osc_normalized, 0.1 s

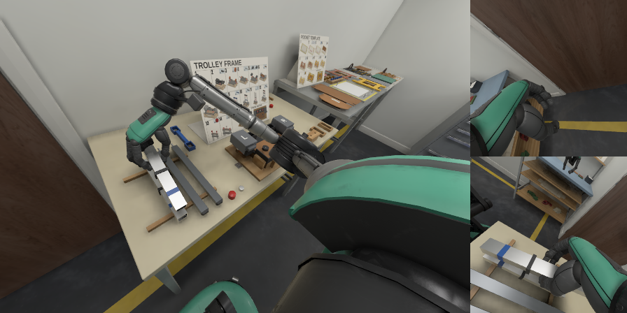R 486 -126 872, -13 0 -99, 1 100 0, 23, tips 15 27 124, 24 65 125, 6 65 125, -10 43 56, -22 42 51. L 391 497 929, 0 0 -100, -90 -44 0, 31, tips 15 -24 125, 24 -70 125, 6 -70 125, -10 -40 66, -21 -39 60. Base. Head -42 34. Camera 170 -59 1199, 46 -55 -69, -65 -74 16

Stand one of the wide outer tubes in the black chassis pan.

[-0.007, -0.114, 0.086, -0.008, -0.103, -0.005, 0.83, 0.000, -0.007, 0.006, 0.003, 0.011, 0.001, 0.003, 0.012, 0.002, 0.000, 0.000, 0.000, 0.000, 0.000, 0.000, 0.000, 0.000, 0.000, 0.000, 0.000, 0.000, 0.36, 0.000, 0.000, 0.000, 0.000, 0.000, 0.000, 0.000, 0.000, 0.000, 0.000, 0.000, 0.000, 0.000, 0.000, 0.000, 0.000, 0.000, 0.000, 0.000, 0.000]
